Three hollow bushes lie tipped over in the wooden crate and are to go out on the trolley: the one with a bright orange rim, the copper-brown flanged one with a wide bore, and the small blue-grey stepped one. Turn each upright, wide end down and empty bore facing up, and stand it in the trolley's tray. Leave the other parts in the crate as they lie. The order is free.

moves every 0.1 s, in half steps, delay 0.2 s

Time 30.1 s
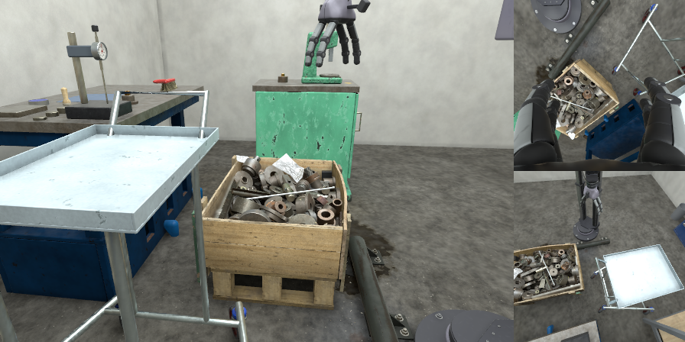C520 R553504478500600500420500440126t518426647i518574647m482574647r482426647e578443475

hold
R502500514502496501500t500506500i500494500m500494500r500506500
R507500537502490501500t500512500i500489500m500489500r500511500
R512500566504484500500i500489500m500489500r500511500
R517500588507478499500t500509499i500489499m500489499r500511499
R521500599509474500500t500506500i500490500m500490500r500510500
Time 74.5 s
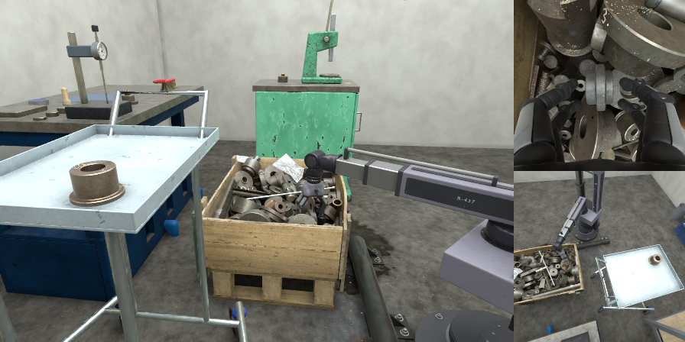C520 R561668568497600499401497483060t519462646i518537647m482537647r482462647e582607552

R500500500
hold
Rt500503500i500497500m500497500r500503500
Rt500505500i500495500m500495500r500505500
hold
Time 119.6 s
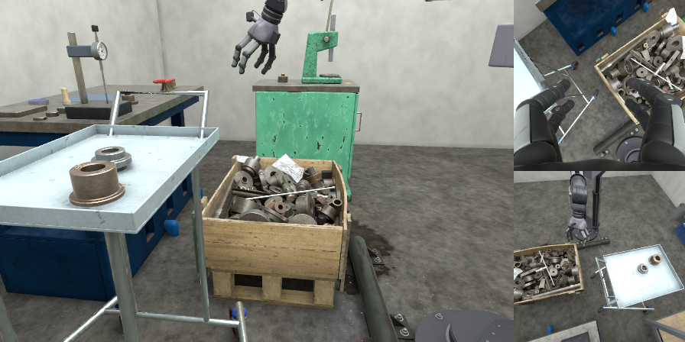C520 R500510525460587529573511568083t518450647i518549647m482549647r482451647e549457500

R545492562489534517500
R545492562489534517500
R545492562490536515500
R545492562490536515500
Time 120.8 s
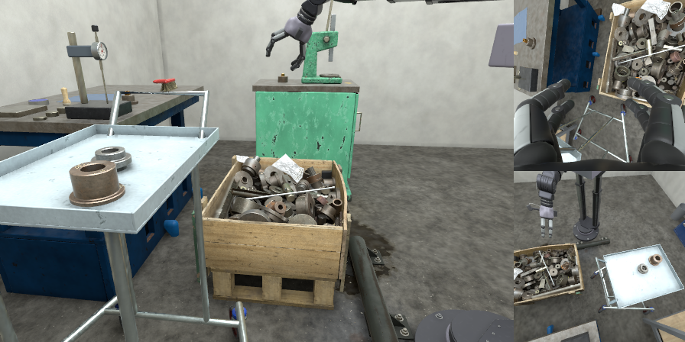C520 R528505564455579542587549500083t518450647i518549647m482549647r482451647e577457525

R505498507499504502500
hold
hold
R500500500
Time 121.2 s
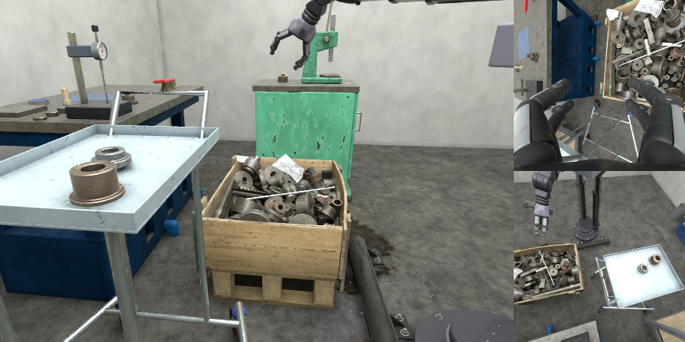C520 R530505567456578544585552494083t518450647i518549647m482549647r482451647e579457527

R500504500
R500510500e500510500
R500516500e500518500
R500524500e500524500
R500530500e500532500
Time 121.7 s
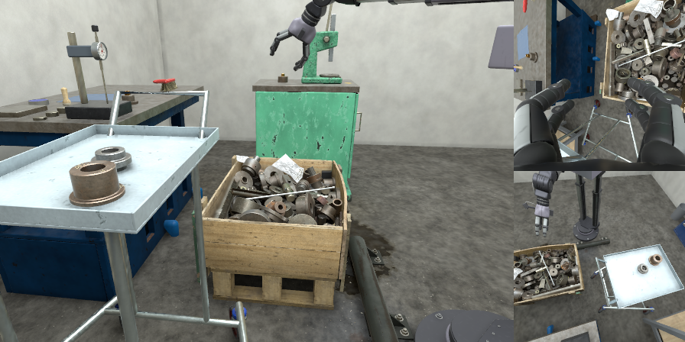C520 R530507567456578544585552494083t518450647i518549647m482549647r482451647e579459527

R500538500e500538500
R500544500e500542500
R500548500e499546502
R500554500e496546503
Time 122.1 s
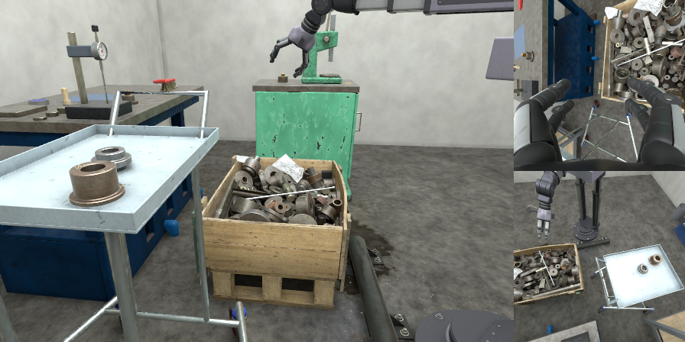C520 R530513567456578544585552494083t518450647i518549647m482549647r482451647e579464527

R500558500e496546505
R500560500e496546505
R500558500e496546503
R500552500e500546500
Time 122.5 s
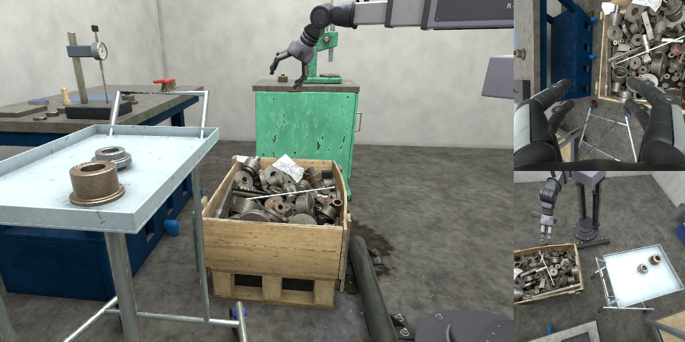C520 R530524567457579543586550494083t518450647i518549647m482549647r482451647e578474527

R500554500e500546500
R500554500e500546500
R500554500e499546502
R500554500e500548500
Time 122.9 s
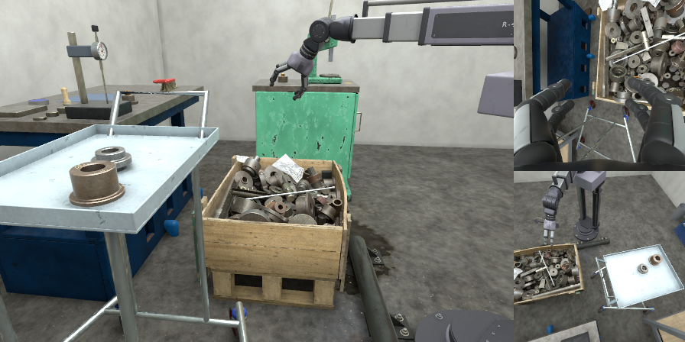C520 R530534567457579543586550494083t518450647i518549647m482549647r482451647e578484528

R500554500e500546500
R500554500e499548502
R500554500e499546502
R500556500e499546502
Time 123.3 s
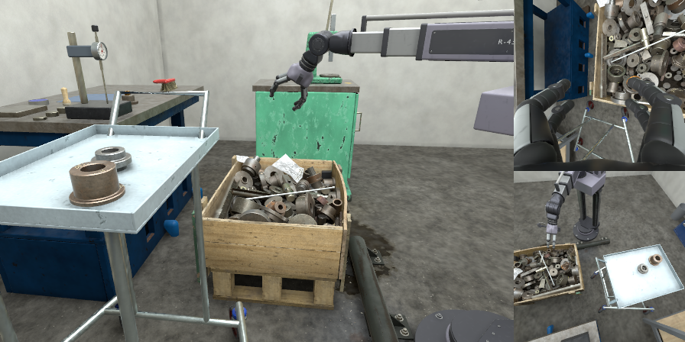C520 R530544567457579543586550494083t518450647i518549647m482549647r482451647e578494528

R500552500e500546500
R500554500e500546500
R500554500e500546500
R500556500e499546502
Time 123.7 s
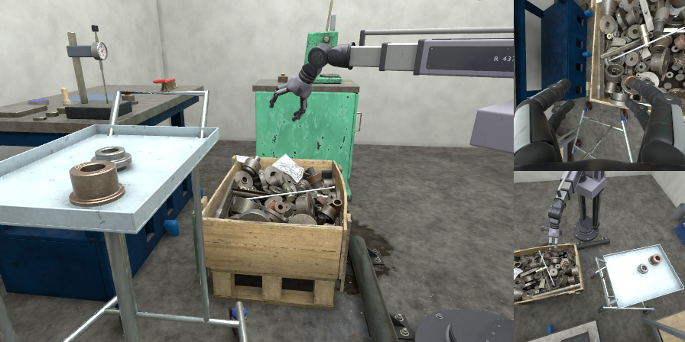C520 R530554567457579543586551494083t518450647i518549647m482549647r482451647e578504528

R500556500e499548502
R500556500e499546502
R500554500e499546502
R500556500e500546500
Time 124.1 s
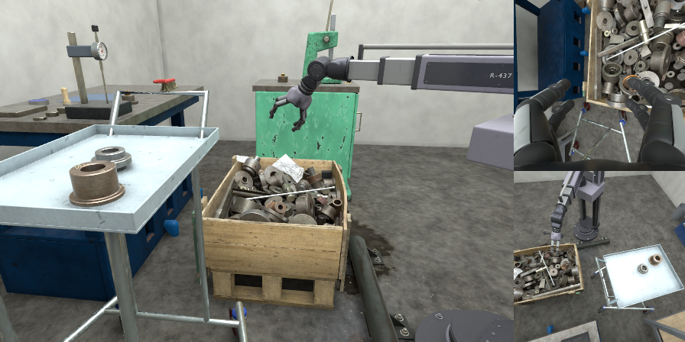C520 R530564567457580542586550493083t518450647i518549647m482549647r482451647e578514528

R500554500e500546500
R500552500e500546500
R500554500e500546500
R500554500e500546500
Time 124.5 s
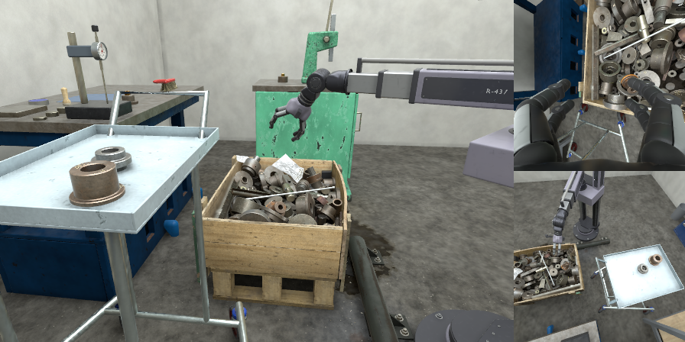C520 R530574567457580543586550493083t518450647i518549647m482549647r482451647e578524528

R500552500e500546500
R500554500e500548500
R500554500e499546502
R500554500e499546502
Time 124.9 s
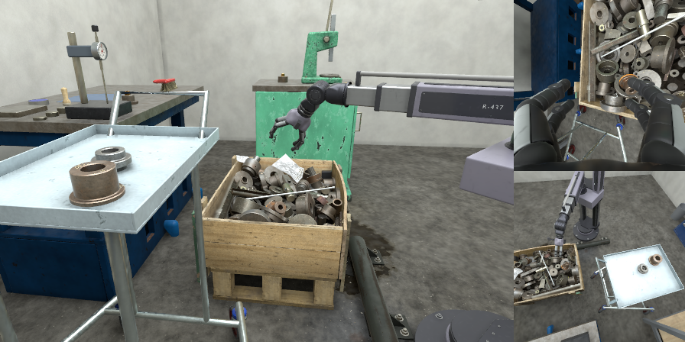C520 R530584567457579543586551494083t518450647i518549647m482549647r482451647e578534528

R500554500e500546500
R500554500e499546502
R500552500e500546500
R500548500e501548498
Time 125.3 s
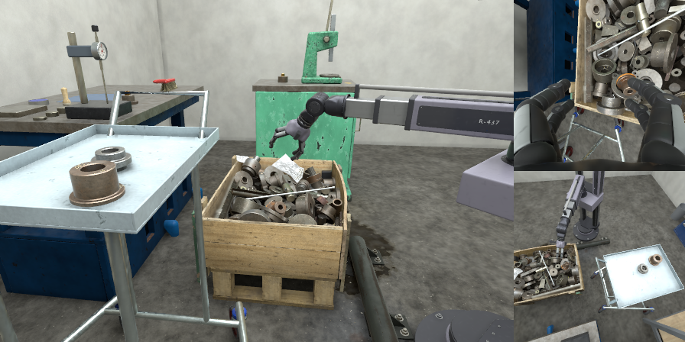C520 R530594567457579543586551494083t518450647i518549647m482549647r482451647e578544528

R500540500e504546495
R500532500e504536497
R500522500e501524498
R500514500e500514500
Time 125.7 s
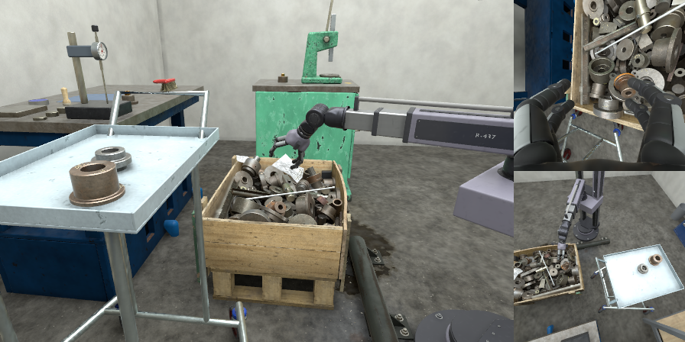C520 R530603567456578544585552494083t518450647i518549647m482549647r482451647e579555527

hold
hold
hold
R500502500
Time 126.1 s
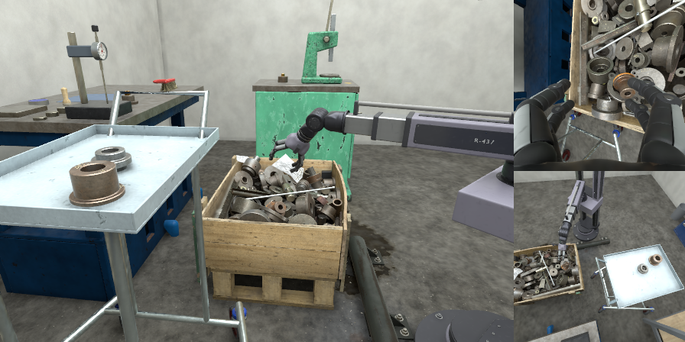C520 R530605567456578544585552494083t518450647i518549647m482549647r482451647e579557527

R500510500e500510500
R500522500e500524500
R500538500e500536500
R500550500e497544501
R500560500e496548505
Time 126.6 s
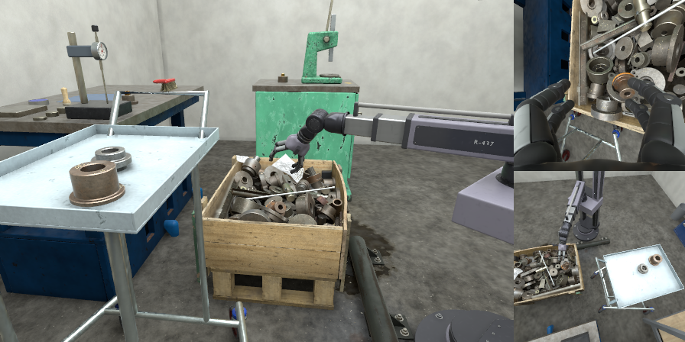C520 R530607567456578544585552494083t518450647i518549647m482549647r482451647e579559527

R500560500e496548505
R500558500e496548503
R500556500e499546502
R500552500e500546500
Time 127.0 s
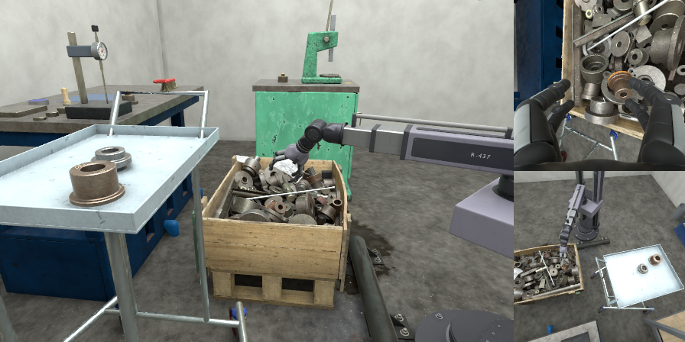C520 R530618567457579543586550494083t518450647i518549647m482549647r482451647e578569528

R500554500e500546500
R500554500e500546500
R500554500e499546502
R500550500e501546498
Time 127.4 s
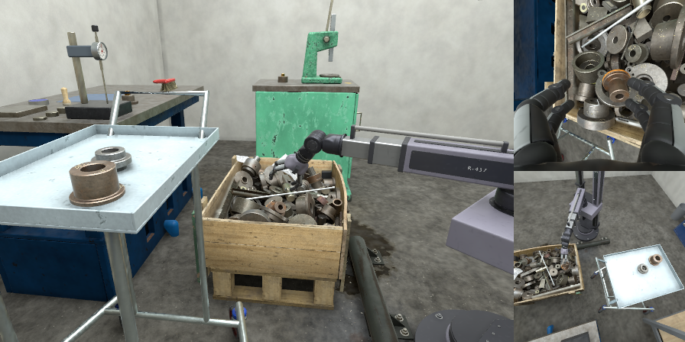C520 R530629567457579543586550494083t518450647i518549647m482549647r482451647e578581528

R500542500e504548495
R500528500e504532495
hold
hold
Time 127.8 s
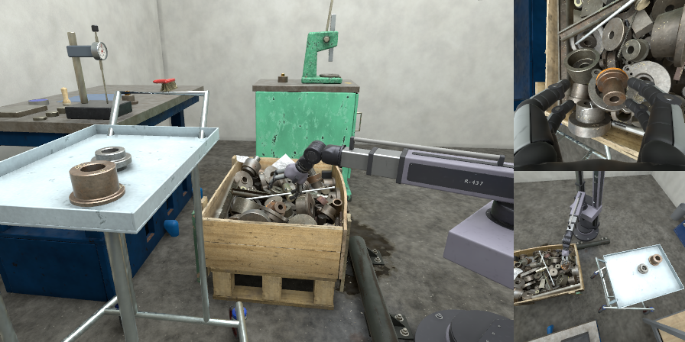C520 R530637567456579543586551494083t518450647i518549647m482549647r482451647e578589527

hold
hold
R498498499502502501500
R496496500504504502500
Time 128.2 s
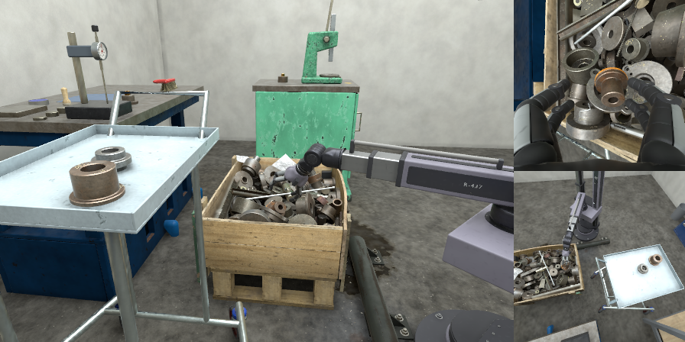C520 R530638567456578544585552494083t518450647i518549647m482549647r482451647e579590527

R496496500
hold
hold
hold
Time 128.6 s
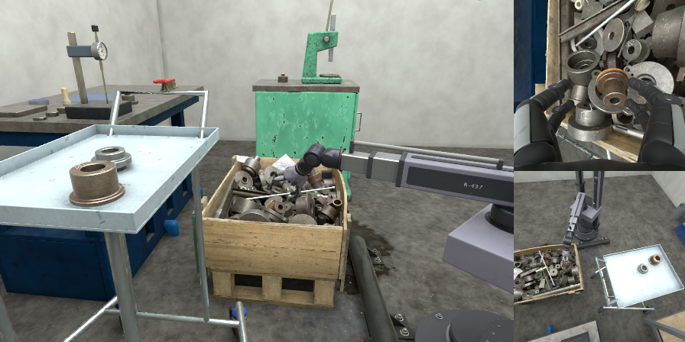C520 R529638567456577546585552493083t518450647i518549647m482549647r482451647e578590526

R500508500e501510498
R500524500e501526498
R500544500e499538502
R500556500e496548503
R500560500e496548505
R500556500e497546501
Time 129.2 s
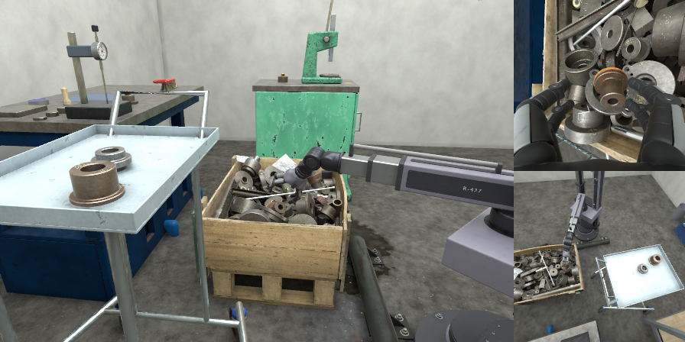C520 R529642567456577546585552493083t518450647i518549647m482549647r482451647e578594526

R500554500e500546500
R500544500e504546497
R500530500503500504500e504536495
hold
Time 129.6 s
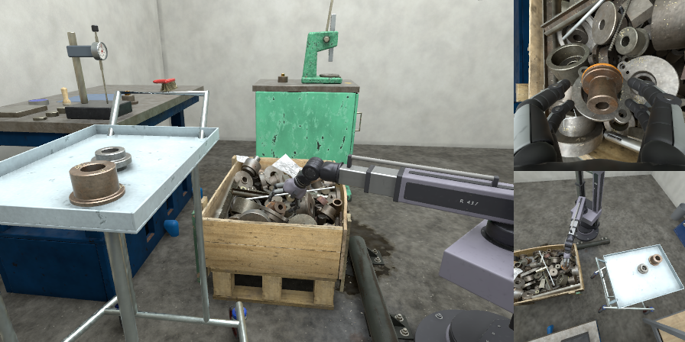C520 R529653567457578545586551493083t518450647i518549647m482549647r482451647e577605527

hold
hold
hold
hold
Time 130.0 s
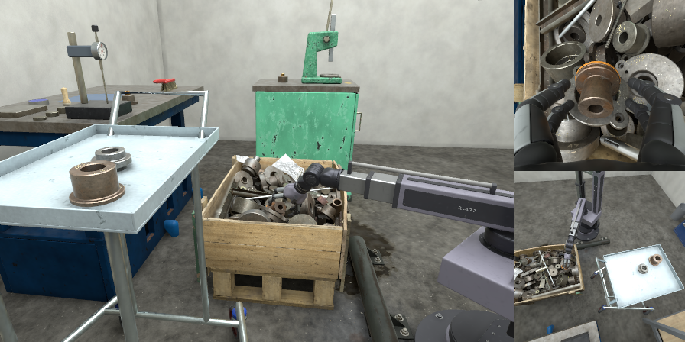C520 R529657567456577546585553494083t518450647i518549647m482549647r482451647e578609526

R499502497t500507500i500495500m500496500r500505500
R498502495
R496500494m500496500
R496500494i500495500m500495500r500505500
R496500494t500503500i500495500m500495500r500505500
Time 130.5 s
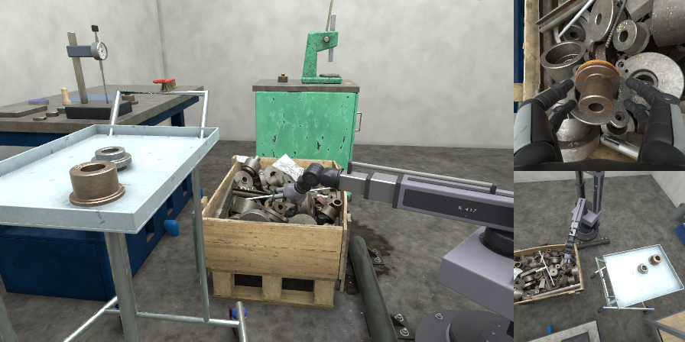C520 R529657566456577546585553493074t518456647i518546647m482547647r482454647e578609526

R498500495t500504500i500495500m500495500r500505500
R498500495t500504500i500495500m500495500r500505500
R498500495t500505500i500495500m500495500r500505500
R496500494t500505500i500495500m500495500r500505500
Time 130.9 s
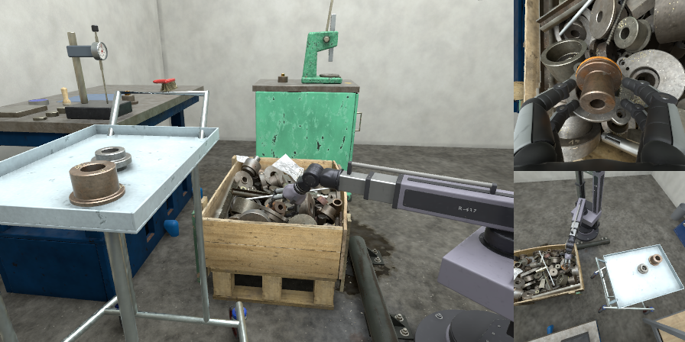C520 R528657565456577546585553494064t518460647i518540647m482541647r482460647e577609524

R498500495t500505500i500495500m500495500r500505500
Rt500505500i500495500m500495500r500505500
Rt500505500i500495500m500495500r500505500
Rt500505500i500495500m500495500r500505500
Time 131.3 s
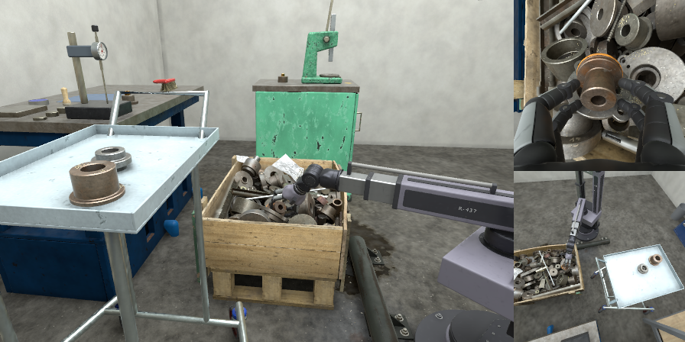C520 R528657564456577546585553493054t518465647i518535647m482536647r482465647e577609524

R498500499t500505500i500495500m500495500r500505500
Rt500505500i500495500m500495500r500505500
Rt500505500i500495500m500494500r500505500
Rt500501500i500495500m500494500r500505500
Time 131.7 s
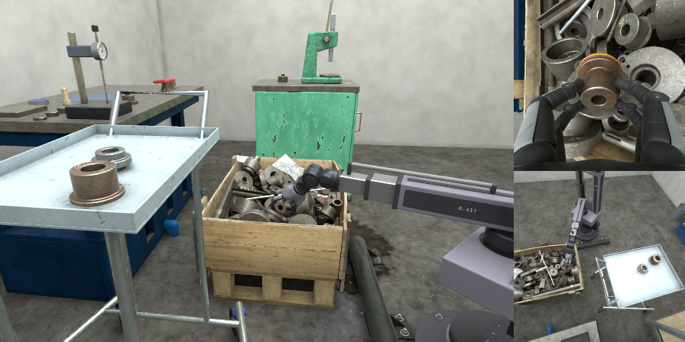C520 R528657564456577546585553494041t518472647i518529647m482530647r482471647e577609523

Rt500501499i500498499m500498499r500502499
Rt500512496i500484495m500483495r500517495
Rt500522493i500472489m500471489r500530489
Rt500520494m500473490r500529490
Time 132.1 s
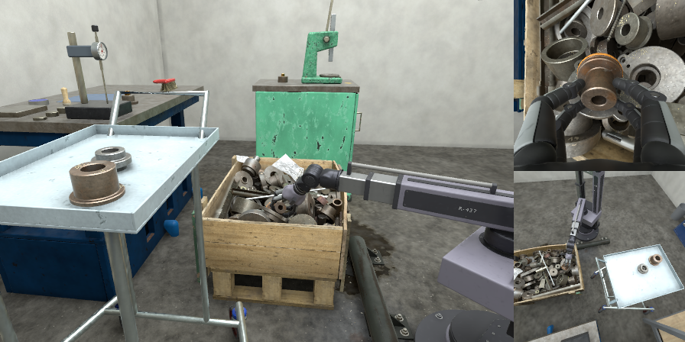C520 R528657563456577546585553494037t518473646i518526646m482528647r482472647e577609523

Rt500518494i500475491m500473490
Ri500474491
R502500501
R504498502502500501500
R505494503503500504500
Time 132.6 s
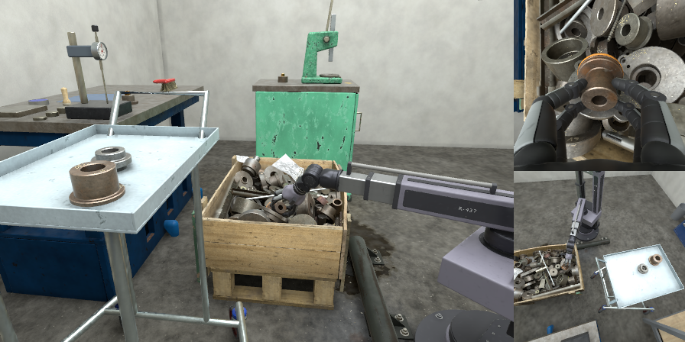C520 R528657564456577546585553494033t519476646i518525646m482527646r482474646e577609523

R507490504506500505500t499518494i500473490m500471489r500529489
R507486504508500506500t499520492i500469487m500467486r500532486
R510484503507500508500t499521491i500466485m500464484r500536484
R510482503507500508500t499522490i500465483m500462482r500537482
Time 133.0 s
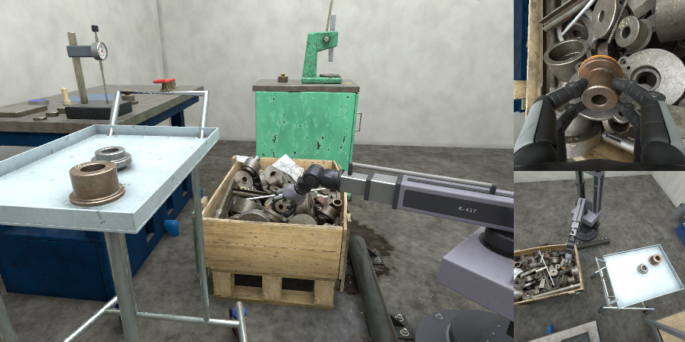C520 R528656564454575548584554495031t519477646i518525646m482527646r482474647e579609523

R508484502507500508500m500463483
R504486502508500506500
R505484498
R504486497
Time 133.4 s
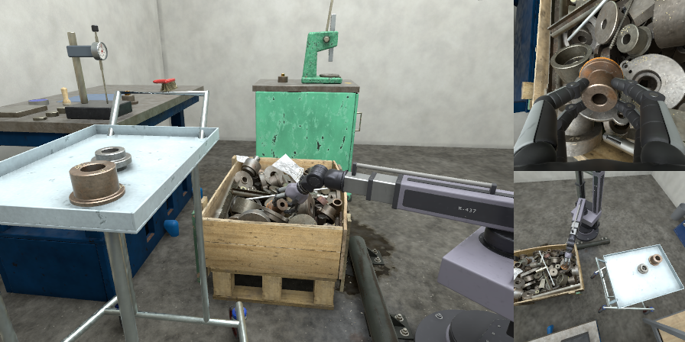C520 R530653565451571550581558497030t520479645i518524646m482527646r482474646e582609522

R504488497503500504500
Rt499520491i501465483r501536483
hold
R501492498
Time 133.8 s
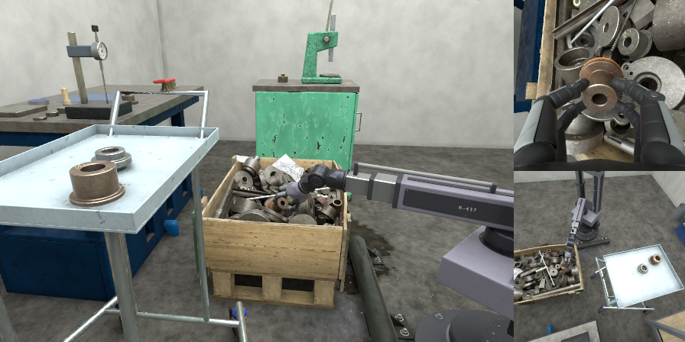C520 R530652565451570551581559498030t520479645i518525646m482527646r482474646e582609521

R501484498
R501476498
R503468499e504478495
R503464499e504474495
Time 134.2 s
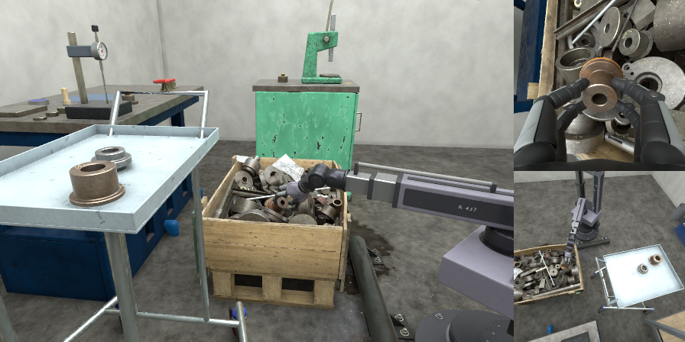C520 R530650565450570551581559498030t520479645i518524646m482527646r482474646e582607521

R503456499504500502500e504466495
R502450496e504460495
R502442496e505454494
R501438498e507452495
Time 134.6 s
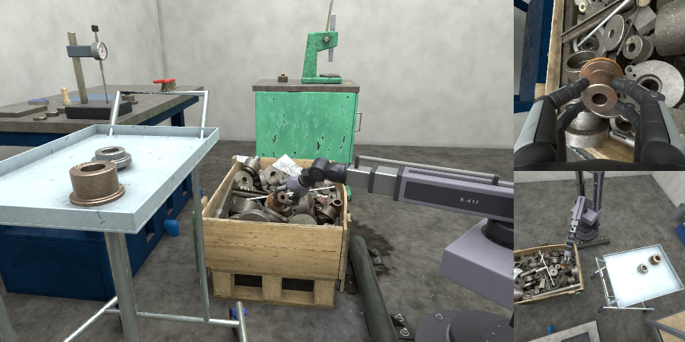C520 R530644565450570552581559498030t520479645i518524646m482527646r482474646e582602521

R503432499t498520491i501465483m501463483r501536483e508452493
R503434499i501465483m501463483r501536483e508454493
R504438497i501465483m501463483r501536483e507454495
R501438498i501465483m501463484r501536483e504454495
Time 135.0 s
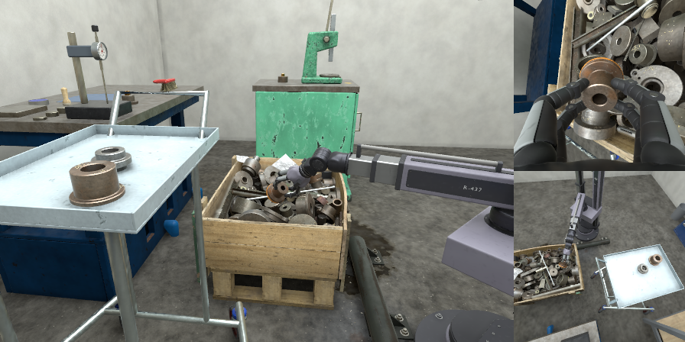C520 R530632565449568553580560499030t519479645i518524646m482527646r482474646e583590521

R501440498i502465483m502463484r502536483e504454497
R501440498i502465483m502463484r502536483e504454497
R504442497i502465483m502463483r502536483e504454497
R504442497i502465483m502463484r502536483e504454497
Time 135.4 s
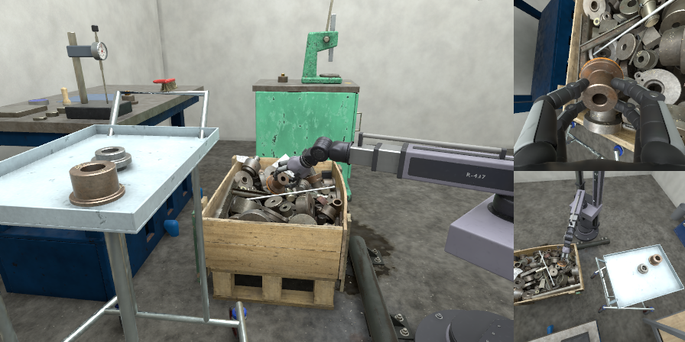C520 R530622565449568553580560499030t519479645i518524646m482527646r482474646e583580521

R503440499i502465483m502463484r502536483e504454497
R503438499i502465483m502463484r502536483e504454497
R503438499i502465483m502463484r502536483e504454495
R502438496i502465483m502463484r502536483e504454495
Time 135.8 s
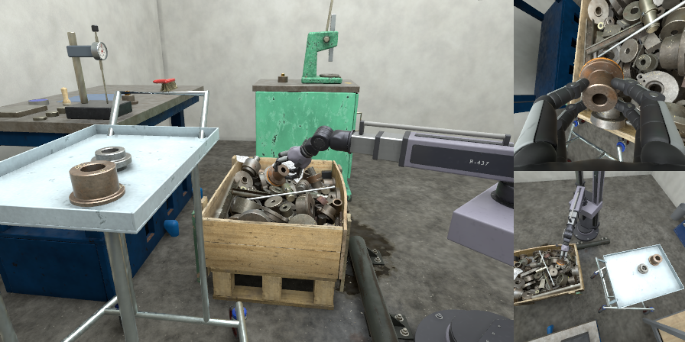C520 R530613565449568553580560499030t519479645i518524646m482527646r482474646e583572521

R501438498i502465483m502463484r502536483e504454495
R501440498i502465483m502463484r502536483e504454497
R503440499i502465483m502463484r502536483e504454497
R504440497i502465483m502463484r502536483e504454495
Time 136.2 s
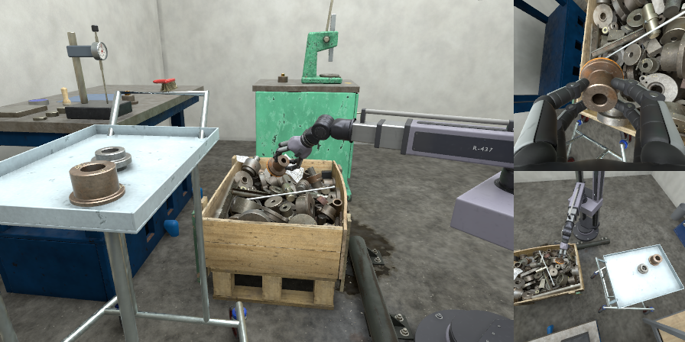C520 R530603565449568553580560499030t519479645i518524646m482527646r482474646e583562520

R504440497i502465483m502463484r502536483e504454495
R504438497t498520492i502465483m502463484r502536483e504454495
R501440498i502465483m502463484r502536483e504454497
R501438498i502465483m502463484r502536483e504452497
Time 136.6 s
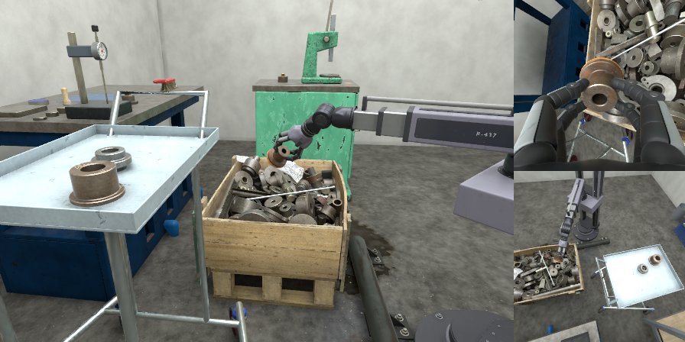C520 R530593565449568553580560499030t519479645i518524646m482527646r482474646e583552521

R501440498i502465483m502463484r502536483e504454497
R504440497i502465483m502463483r502536482e504454497
R504438497i502465483m502463483r502536482e504452495
R504438497i502465483m502463484r502536483e506454496
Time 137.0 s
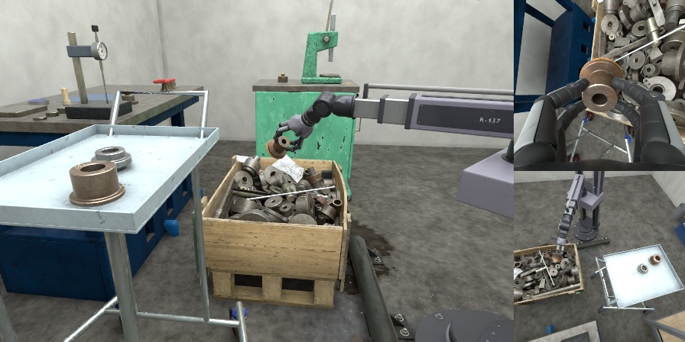C520 R530583565449568553580560499030t519478646i518524646m482527646r482474646e583542521

R503438499i502465483m502463484r502536483e504452497
R503440499i502465483m502463484r502536483e504454497
R503440499i502465483m502463484r502536483e504454497
R502440496i502465483m502463484r502536483e504454495
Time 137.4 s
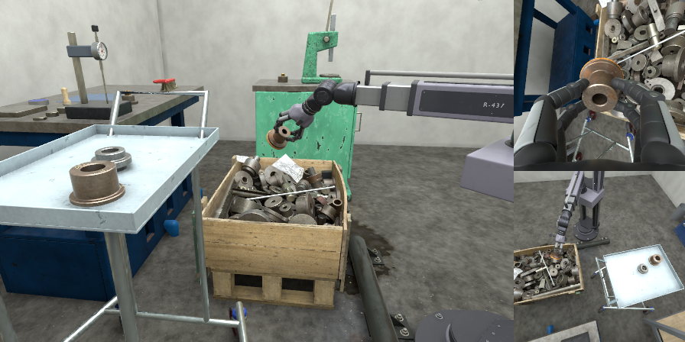C520 R530573565449568553580560499030t519478646i518525646m482528646r482475646e583532521

R502438496i502465483m502463484r502536483e504452495
R504440497i502465483m502463484r502536483e504454495
R503442499i502465483m502463484r502536483e504454497
R503448499i502465483m502463484r502536483e500454500
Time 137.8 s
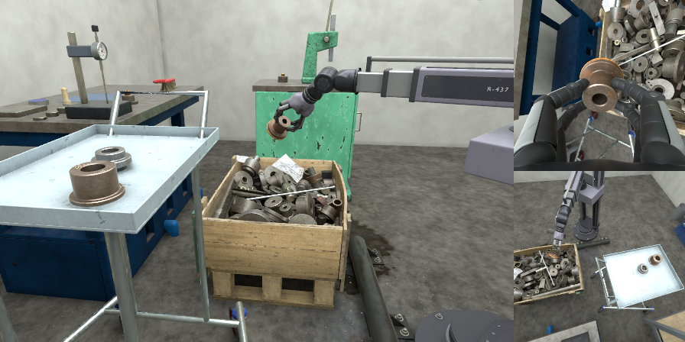C520 R530563565449568553580560499030t519478646i518525646m482528646r482474646e583522521

R502456496i502465483m502463484r502536483e499456502
R504464497i502465483m502463484r502536483e501468498
R504472497i503465483m503463484r502536483e499480502
R503482499i503465483m503463484r503536483
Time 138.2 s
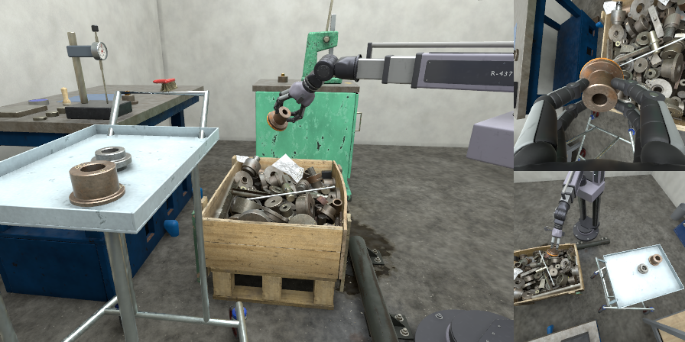C520 R530554565450570552581559498030t519478646i518525646m482528646r482474646e583512521

Ri503465483m503463484r503536483
Ri503465483m503463484r503536483
Ri503465483m503463484r503536483
Ri503465483m503463484r503536483
Ri503465483m503463484r503536483
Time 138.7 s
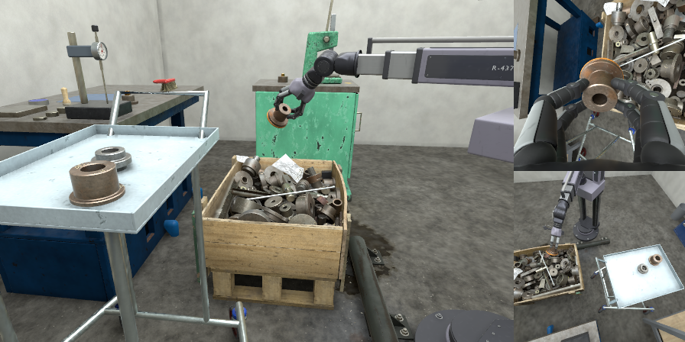C520 R530552565450570552581559498030t519478646i518525646m482528646r482474646e582509521

Ri503465483m503463484r503536483
R504490497i503465483m503463484r503536483
R504482497i503465483m503463484r503536483e504490495
R504470497i503465483m503463484r503536483e504480495
R502462496i503465483m503463484r503536483e504470497
R501452498i503465483m503463484r503536483e504460497
R503444499i503464483m503463484r503536483e504454495
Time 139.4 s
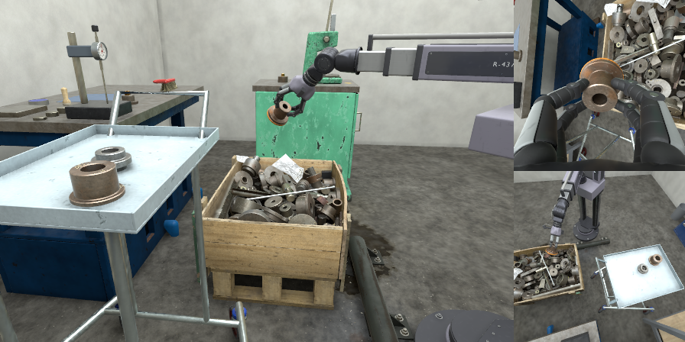C520 R530548565450570552581559498030t519478646i518525646m482528646r482475646e583505521

R504436497i503464483m503463484r503536483e507452495
R504432497i503465482m503463484r503536482e509454491
R504434497i503465482m503463484r503536482e508454493
R503440499i503465482m503463484r503536482e504454495
